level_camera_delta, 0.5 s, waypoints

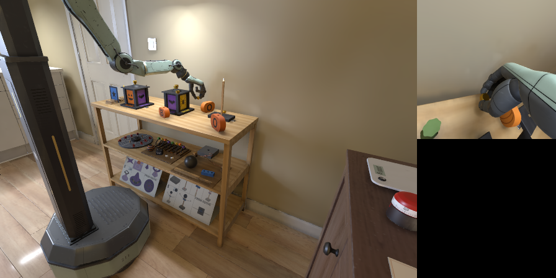R -65 323 1435, 14 98 11, 95 -16 26, 15, tips 20 38 148, 30 72 149, 8 72 150, -13 50 68. Base. Camera 1185, 1 42 91, 100 -3 0

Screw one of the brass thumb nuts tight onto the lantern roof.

R471393499512477479485t501523492i498490496m499488495r499502499 B500500500
